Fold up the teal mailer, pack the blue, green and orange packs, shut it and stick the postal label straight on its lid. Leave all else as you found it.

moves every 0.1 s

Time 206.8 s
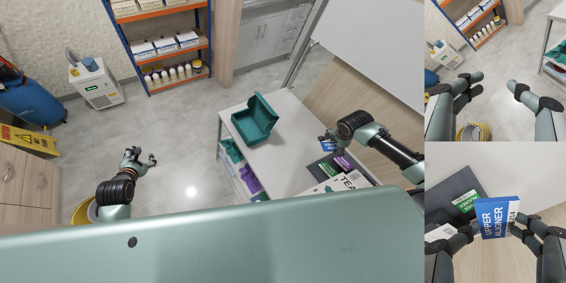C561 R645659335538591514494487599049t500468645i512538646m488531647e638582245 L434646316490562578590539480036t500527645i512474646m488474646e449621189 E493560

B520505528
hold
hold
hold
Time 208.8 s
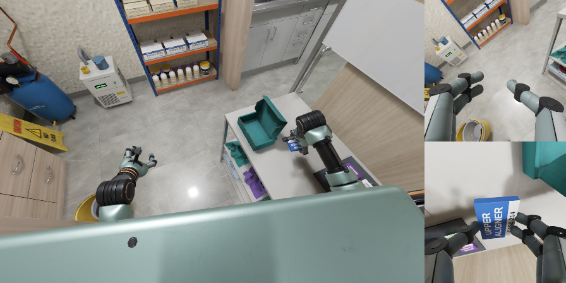C560 R605665340531594514481492598049t500468645i512538646m488531647e607616254 L434645317490561578590540480036t500527645i512474646m488474646e449621193 E493560

R450507504497495501500
R450506504497495501500
R450506504498495501500
R452506507498495501500
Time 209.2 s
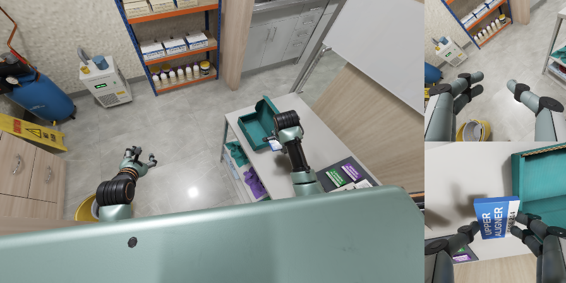C560 R584668342529595512474495596049t500468645i512538646m488531647e583627257 L434645317490561578590540480036t500527645i512474646m488474646e449621193 E493560

R457506511498496501500
R463506518498496502500
R471505525498496502500
R478505533498496501500
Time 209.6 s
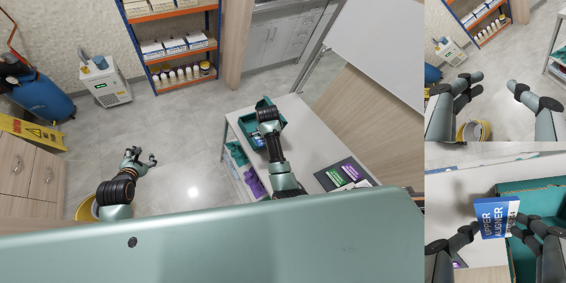C560 R569671351526596510468498595049t500468645i512538646m488531647e565628265 L434645317490561578590540480036t500527645i512474646m488474646e449621193 E493560

R483504541499497501500
R489504544499497501500
R493506544499497502500
R499512536499498503500
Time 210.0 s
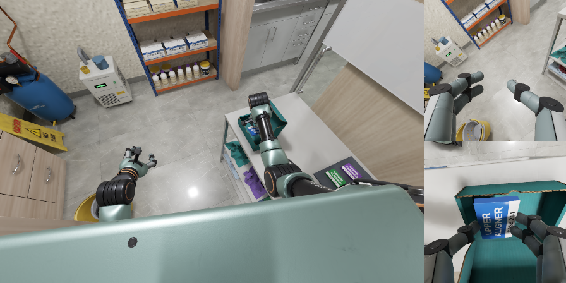C560 R565674370524597509464500593049t500468645i512538646m488531647e560621283 L434645317490561578590540480036t500527645i512474646m488474646e449621193 E493560

R508525524499499504500
R512538512499499505500
R508544503
R503542499
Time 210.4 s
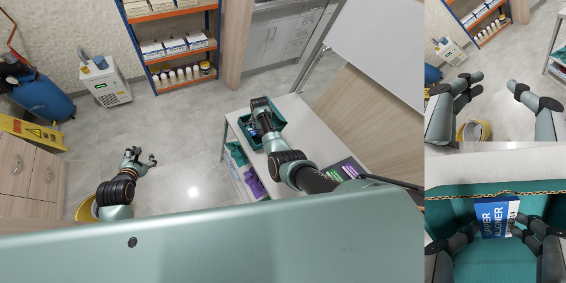C560 R567691375519598507463501593049t500468645i512538646m488531647e562615293 L434645317490561578590540480036t500527645i512474646m488474646e449621193 E493560

R500529498
R500516499t500507499i500493499m500494499
Rt500501500i500499500m500499500
Rt500499500i500503501m500502501
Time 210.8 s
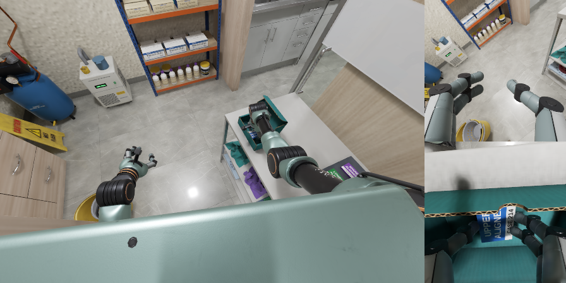C560 R568696376520598509463499593051t500466645i512537646m488531646e562613296 L434645317490561578590540480036t500527645i512474646m488474646e449621194 E493560

Rt500499500i500504501m500504501
Rt500498499i500505500m500505500
R500504497t500493500i500507500m500511501
Rt500492500i500504500m500513501
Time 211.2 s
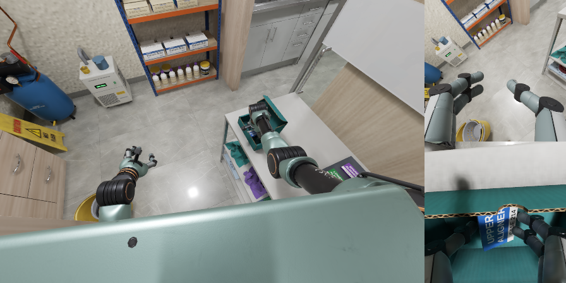C560 R568697376520598509463499593061t500462645i512543647m488537646e562613296 L434645317490561578590540480036t500527645i512474646m488474646e449621193 E493560

Rt500494500i500499500m500512501
Rm500507500
Rm500501500
Ri500496500m500497500
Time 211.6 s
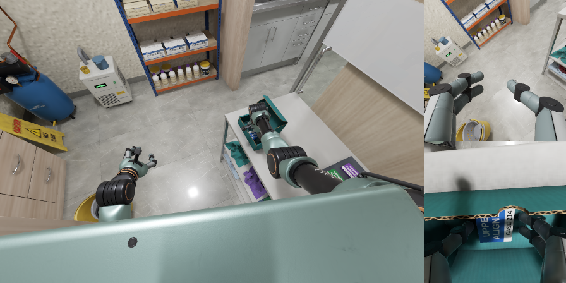C560 R568697375519598508463499593070t500457645i512544647m488545647e562613295 L434645317490561578590540480036t500527645i512474646m488474646e449621193 E493560

hold
Ri500495500
hold
Rm500499500
R501492498i500496500
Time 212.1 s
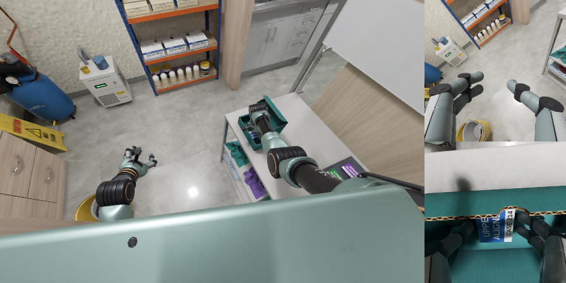C560 R568697375519598508463500593067t500457645i512541646m488542647e562613295 L434645317490561578590540480036t500527645i512474646m488474646e449621193 E493560

R501474498i500496500
R499457499500500499500i500499500
R494452497501500498500i500501500
R490457490501502497500t500498500i500505500m500502500
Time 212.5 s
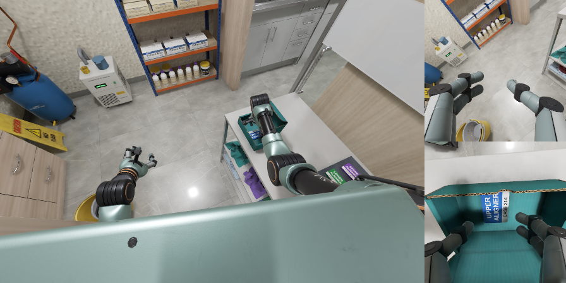C560 R567682374520598509463499593066t500457645i512539646m488541647e562617290 L434645317490561578590540480036t500527645i512474646m488474646e449621193 E493560

R491468479501504496500
R496481469502507496500
R502491459502510498500
R507497453502512499500
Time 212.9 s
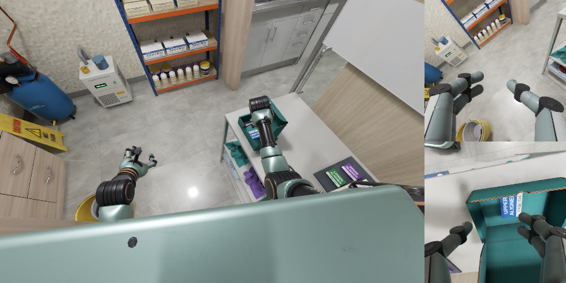C560 R566673360526596509474498597071t500456645i512544646m488543647e560623278 L434645317490561578590540480036t500527645i512474646m488474646e449621193 E493560

R511500452502513499500
R514500456503513499500
R519500460503513499500
R524500466502514499500
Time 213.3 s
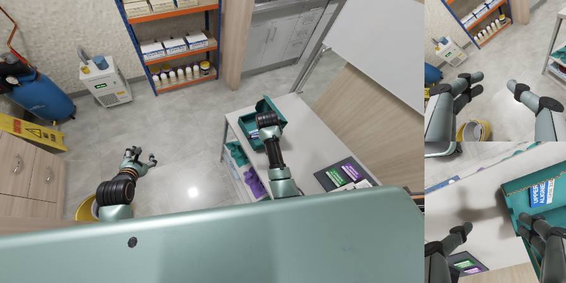C560 R573673342528596508494493600071t500456645i512544646m488543647e565629261 L434645317490561578590540480036t500527645i512474646m488474646e449621193 E493560

R531500473502515499500
R537500477503516499500
R543500480504518499500
R545500483504517499500
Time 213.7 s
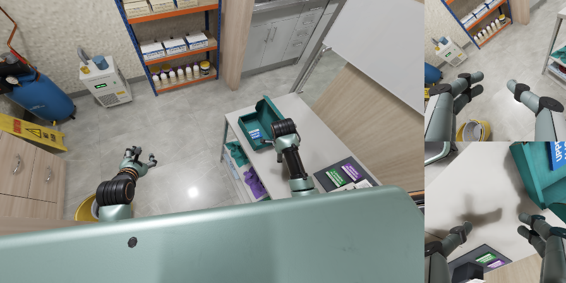C560 R586673334531595506515489598071t500456645i512544646m488543647e582628252 L434645317490561578590540480036t500527645i512474646m488474646e449621193 E493560

R547500483503517499500 L500499499
R545499484503517499500
R545499484504517499500
R545499484504517499500
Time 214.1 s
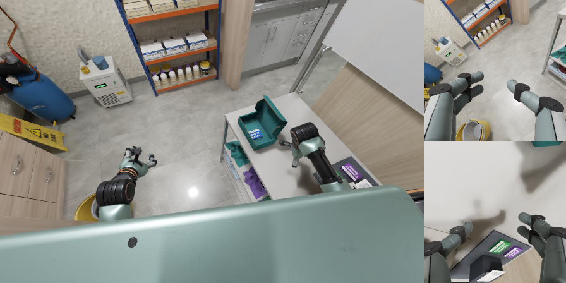C560 R609674326534594503542483589071t500456645i512544646m488543647e604619248 L434645317490561578590540480036t500527645i512474646m488474646e449621193 E493560

R545499483504517499500
R545499483503517500500
R546499483503518500500
R546499484504518499500
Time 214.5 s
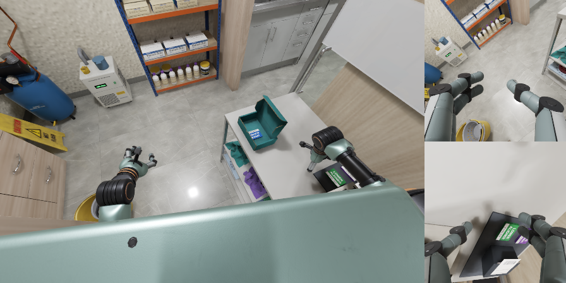C560 R626674320535594499561479577071t500456645i512544646m488543647e624602245 L434645317490561578590540480036t500527645i512474646m488474646e449621193 E493560

R545500484504517499500
R544499484504517499500
R545498484504517499500
R545499484504517499500
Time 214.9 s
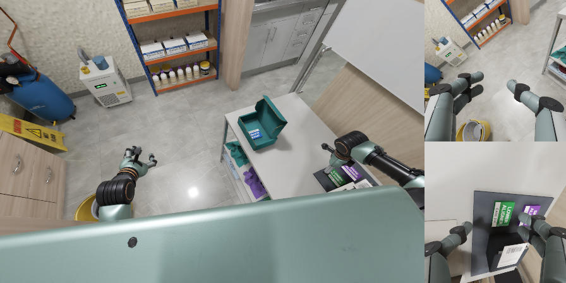C560 R646674314535593495578474557071t500456645i512544646m488543647e636583246 L433645317490561578590540480036t500527645i512474646m488474646e448621193 E493560

R544499484503516499500
R536498487503514499500
R520498492
hold
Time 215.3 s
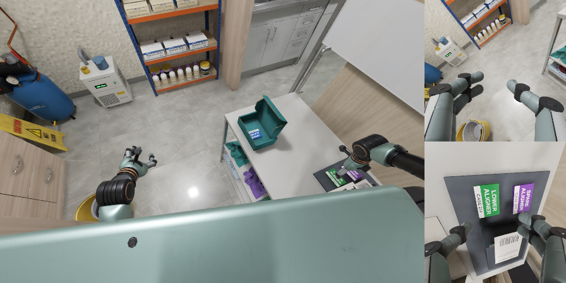C560 R661674309535593492587471540071t500456645i512544646m488543647e640571250 L433645317490561578590540480036t500527645i512474646m488474646e448621193 E493560

R499498499
hold
R501502499499500502500t500498500i500501500m500502500
R506511500497501507500
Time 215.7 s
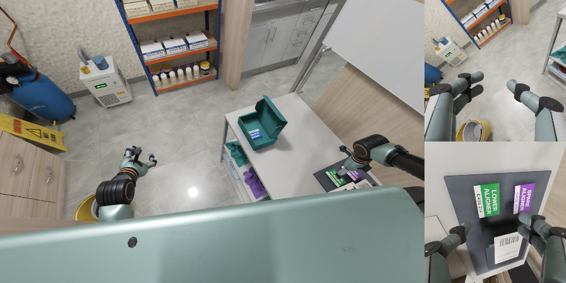C560 R662674308534594492587472541071t500455645i512544646m488543647e640572249 L433645317490561578590540480036t500527645i512474646m488474646e449621193 E493560

R508518501495501512500
R506523501495501513500i500501500
R504526501495500512500
R502532500496500510500
